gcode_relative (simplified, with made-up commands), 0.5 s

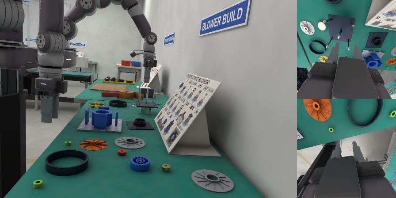R 295 -265 117, -1 0 -100, 22 -97 0, 38. L 461 349 198, 0 -1 -100, 26 -96 1, 44. Base. Camera 714 -868 326, -18 97 -18, 97 20 9

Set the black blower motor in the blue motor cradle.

T1 G91 G1 X16.3 Y64.3 Z-25.7 A-0.3 B0.1 C3.3 S38.4
T2 G91 G1 X6.9 Y22.8 Z-5.3 A-0.1 B-0.4 C1.5 S44.4
